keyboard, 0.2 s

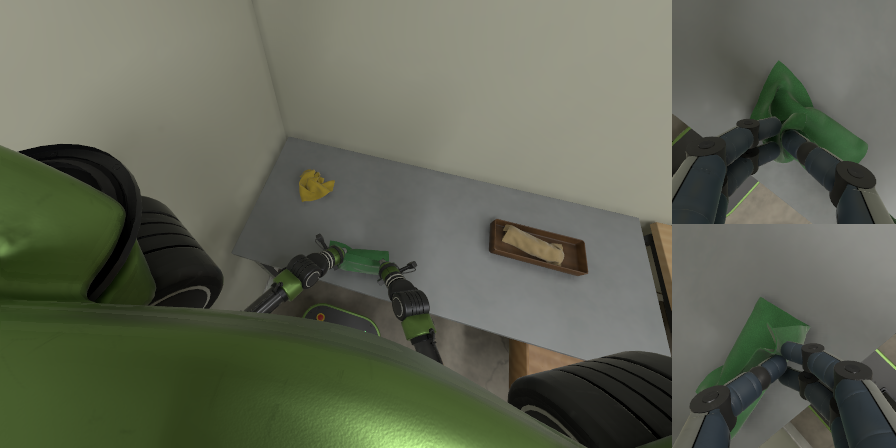R 184 867 211, 12 92 36, 53 25 -81, 0, tips 0 -6 146, 12 6 148, -12 1 146. L -2 868 269, 11 93 36, 89 -25 38, 0, tips 0 7 147, 12 -11 147, -12 -10 147. Base. Head 18 66. Camera 1804, 0 91 41, 100 0 0

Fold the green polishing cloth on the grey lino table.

R> r4 L> r4
